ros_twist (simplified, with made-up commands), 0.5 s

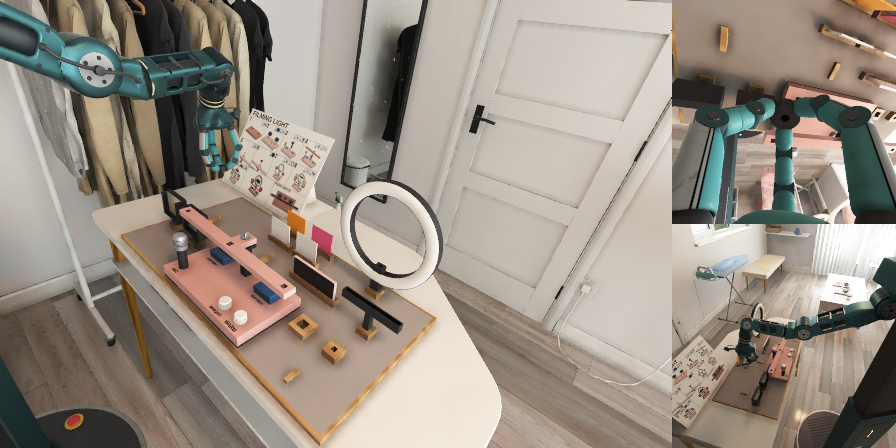R 249 557 230, 19 -10 -98, 77 -61 21, 23, tips 0 -19 152, 17 10 152, -18 10 151. Base. Camera 739 -209 595, -18 84 -51, 96 27 11

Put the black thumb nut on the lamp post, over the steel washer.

twist: {linear: {x: 0.102, y: -0.093, z: -0.015}, angular: {x: 0.00, y: 0.17, z: 0.22}}
gripper: {position: 0.009}
thumb: {thumb_x: 0.000, thumb_y: -0.006, thumb_z: 0.002}
index: {index_x: 0.004, index_y: 0.002, index_z: 0.002}
middle: {middle_x: -0.006, middle_y: 0.002, middle_z: 0.004}
cmd_vel: {linear: {x: 0.000, y: 0.000}, angular: {z: 0.000}}
